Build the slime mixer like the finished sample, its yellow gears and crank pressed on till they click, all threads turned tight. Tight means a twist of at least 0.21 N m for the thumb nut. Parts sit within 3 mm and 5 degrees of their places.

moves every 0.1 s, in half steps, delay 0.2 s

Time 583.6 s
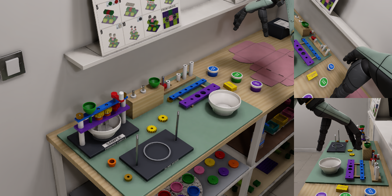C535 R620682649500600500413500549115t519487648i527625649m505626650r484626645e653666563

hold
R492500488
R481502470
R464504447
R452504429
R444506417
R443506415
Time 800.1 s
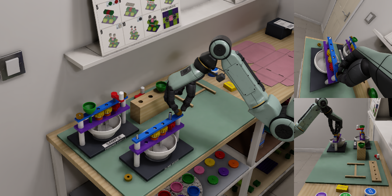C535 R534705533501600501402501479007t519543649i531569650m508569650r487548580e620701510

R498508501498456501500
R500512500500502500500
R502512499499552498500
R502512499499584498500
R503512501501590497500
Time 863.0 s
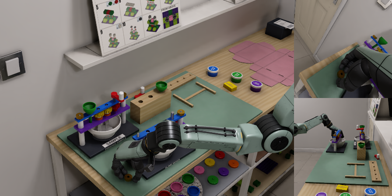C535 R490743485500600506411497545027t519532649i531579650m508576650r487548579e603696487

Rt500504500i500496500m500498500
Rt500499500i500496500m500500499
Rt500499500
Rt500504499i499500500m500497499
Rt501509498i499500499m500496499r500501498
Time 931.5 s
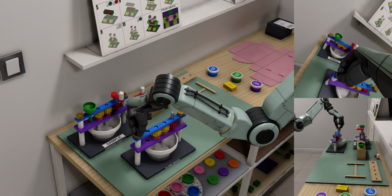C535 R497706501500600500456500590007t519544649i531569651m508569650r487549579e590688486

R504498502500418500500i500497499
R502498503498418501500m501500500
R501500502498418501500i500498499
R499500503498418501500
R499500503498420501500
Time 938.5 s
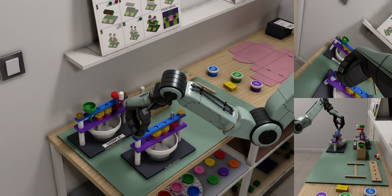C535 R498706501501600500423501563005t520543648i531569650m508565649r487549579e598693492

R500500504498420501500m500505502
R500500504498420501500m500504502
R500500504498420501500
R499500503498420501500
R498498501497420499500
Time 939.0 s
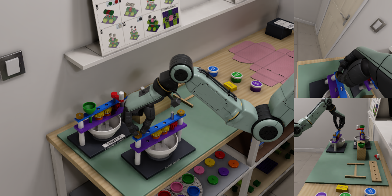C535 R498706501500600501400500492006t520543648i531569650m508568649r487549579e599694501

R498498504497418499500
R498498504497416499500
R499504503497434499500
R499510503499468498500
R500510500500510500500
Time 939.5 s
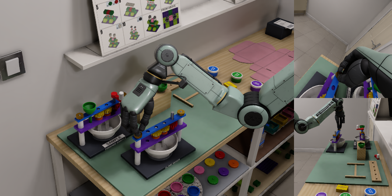C535 R498706502500600500434500425006t520543648i531569650m508569650r487549579e588686510

R503510501502550499500
R503510501501576497500
R500510500499584498500
R500510500500584500500
R500510500502582499500i500503501
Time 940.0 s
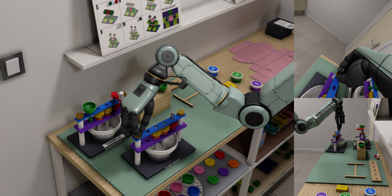C535 R498706501500600499414500449005t520543648i530567649m508569650r487549579e596691505

R501510502502564499500
R502510503502532499500i501503501m500498500
hold
R503510508501504497500i500499500
Rm500497500
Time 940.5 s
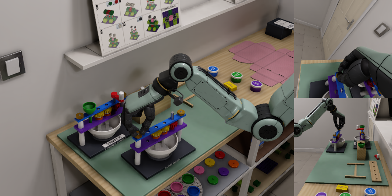C535 R497706501499600500400499497007t520543648i531570650m508570650r487549579e601695499

hold
R503506505t500496500i500504500m500502500
R505498504t500492500i500508500m499506500
R503494505t500490500i500511500m499511500
R497494502t500490500i500510500m499512500
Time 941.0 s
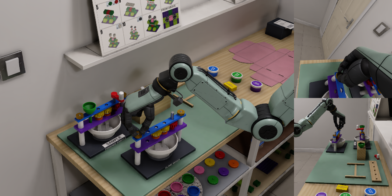C535 R498706501499600500400499498010t520542648i531571650m509571650r487549579e601694499

Rt500493500i500507500m500507500
hold
hold
hold
R500504500500500504500
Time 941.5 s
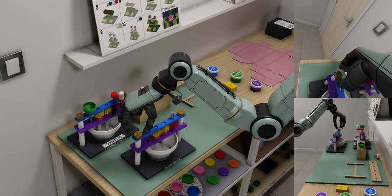C535 R497706501500600500400500499034t519530648i531583650m508583650r487549579e600694499

R500514500500500512500
R503520501499500513500
R503518501
R502514499
hold
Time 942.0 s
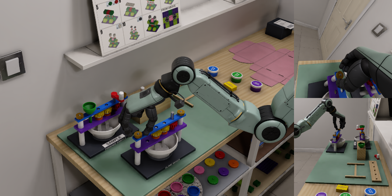C535 R497708501493600500400493499034t519530648i531583650m508583650r487549579e605697499

R500502500
hold
hold
R500498500
R502498499501500502500
R502498499
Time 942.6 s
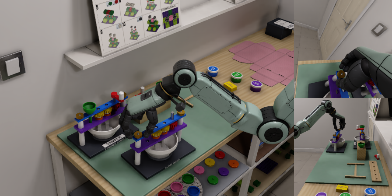C535 R497710501493600500400493499034t520530648i531583650m508583650r487549579e606697499

hold
hold
hold
Rt500503500i500496500m500496500
Rt500505500i500494500m500495500
Rm500495500
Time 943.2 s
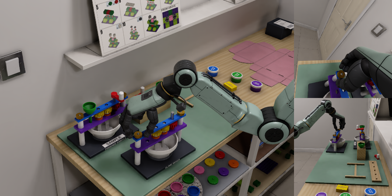C535 R498709501493600500400493499033t520530648i531582650m508582650r487549579e606697499

Rt500504500i500494500m500495500
Rt500498500i500494500m500495500
Ri500494500m500495500
Rt500501500i500499500m500499500
Rt501512498i499495498m500496498r500500499
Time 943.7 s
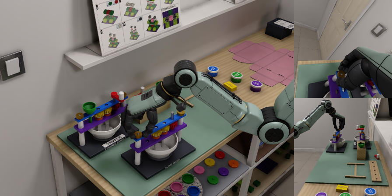C535 R497709501492600500400492499023t520532649i531574651m508575650r487549579e606697499

Rt502524494i498490496m499491496r500500496
Rt502532489i497484494m499486493
R500500500500518500500t501529489m499486493r500500496
R500498500500548500500t501530489i498483494m500484493r500500497
R500498500500568500500t501529489r500500497
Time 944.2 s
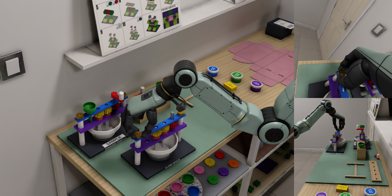C535 R498709501493600500400493504017t521537648i530572650m507574649r487549575e606697498

R500498500500576500500t502522493i498488496m500487495r500501497
R498498501502578499500t505521493i497490496r500501497
R499498503502578499500t507520494i497491497r500501497
R499498503502582499500t508520494r500501497
R499498503502586499500t508522493i497490496r500501497
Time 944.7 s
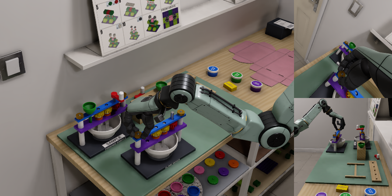C535 R497709501495600504426493567016t516537648i532570649m509574650r487550570e601695490

R501498502503574501500t509525492i497488496m499486494r500501498
R502498503503540501500t510528490i496487495m499484493r500501499
R502498503500512500500t511530489i496486495m498483492
Rt512530489
hold
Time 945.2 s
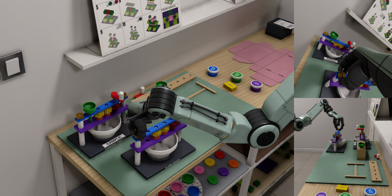C535 R497709501497600507468492594015t514537648i531570649m508574650r487551567e591688484

R501498502
hold
Rt513530489i497486494
hold
hold
R501498502
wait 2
Rt511525492i497488496m500488495
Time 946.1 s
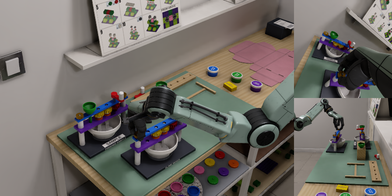C535 R497709501498600507468492594017t516536648i532571650m506574650r487552567e590688484

Rt504510498i499496499m500495498
Rt500499500i500501500m500501500
hold
Ri500501500
Rt501500500m500501500
Rt501498500i500502500m500502500
Rt502495500i499508500m500506500r500499503
Rt503493500i500512500m501507500r500499506
Rt503496500i499510500r500499506
Rt502499500i499504500m501503500r500499507
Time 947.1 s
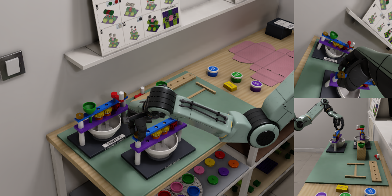C535 R497709501498600507468492594027t517531648i531577650m507579650r487551569e590688484

Ri499500500m501501500r500499506
R500500500500496500500r500498505
R503500501500466500500i500499500
R504500502500432500500
R505500504500418500500
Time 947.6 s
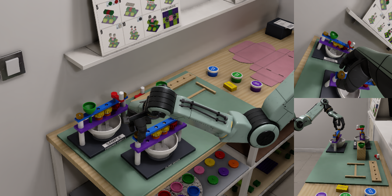C535 R497709501497600507463493593035t519529648i530583650m508583650r487549579e593690485

R504498502500418500500
R501498502498420501500
R498500501498422501500
R500500500498424501500
R501498502498424501500
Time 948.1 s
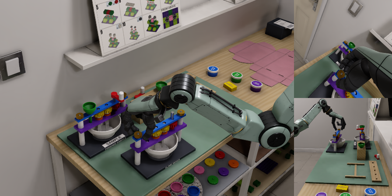C535 R498709501494600504410493543035t519529648i530583650m508583650r487548579e605697494

R501498502499446503500
hold
R500500500498496501500
R500500500
Rm500499500
